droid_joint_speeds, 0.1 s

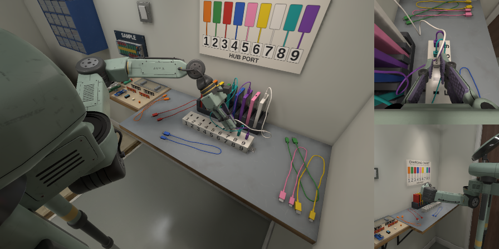R joints -61 101 88 115 -129 -54 -135, 669 -145 81, 1 -67 -74, -100 -1 0, 15. Torso joints 585. Base. Camera 168 -330 534, 58 47 -66, 60 -80 -4

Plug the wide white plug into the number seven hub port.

[0.00, -0.03, 0.05, 0.02, 0.05, 0.04, 0.00, 0.95, 0.000, 0.000, 0.000, 0.00]
